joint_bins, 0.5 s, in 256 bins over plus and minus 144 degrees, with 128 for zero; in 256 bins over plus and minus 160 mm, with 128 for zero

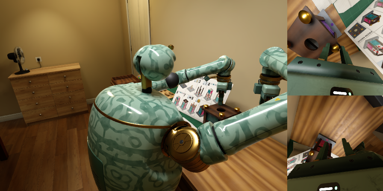R joints 141 38 -114 91 157 -112 135, 513 -216 292, 0 0 -100, -78 -63 0, 44. L joints 103 4 -67 59 135 -143 -129, 590 36 221, 0 0 -100, 84 54 0, 34. Torso joints 257. Base. Camera -216 -538 660, 45 81 -39, 86 -51 -6

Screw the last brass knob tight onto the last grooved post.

128 128 128 128 128 128 128 101 135 129 114 128 132 141 177 79 128 128 128 128
